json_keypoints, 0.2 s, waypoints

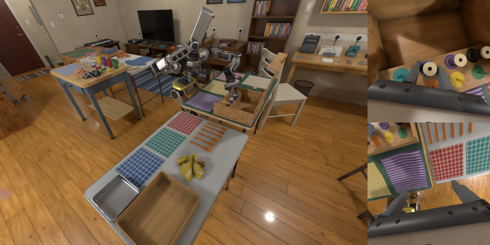R 282 -336 282, 0 0 -100, 6 -100 0, 110. L 508 -110 77, 46 -20 -86, -40 -91 0, 40. Base. Camera 899 -1179 728, -52 57 -63, 78 63 -7
{"right": {"points": [282.3, -336.0, 401.8, 278.5, -270.8, 282.0, 285.7, -400.6, 281.7]}, "left": {"points": [453.1, -85.9, 180.9, 496.3, -137.7, 77.2, 520.6, -82.8, 77.2]}, "base": [0.0, 0.0, 0.000]}

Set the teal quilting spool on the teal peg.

{"right": {"points": [282.2, -336.0, 402.1, 278.4, -270.8, 282.2, 285.6, -400.6, 281.9]}, "left": {"points": [452.6, -85.4, 181.2, 495.8, -137.3, 77.5, 520.1, -82.4, 77.5]}}
